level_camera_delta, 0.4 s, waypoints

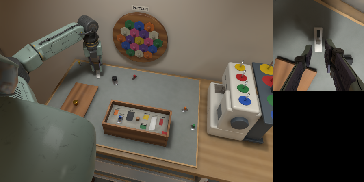R -211 720 788, 0 100 1, 98 0 19, 26. Base. Camera 788, 0 76 65, 100 0 0

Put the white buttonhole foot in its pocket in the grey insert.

R500529500500500500474 B500500500
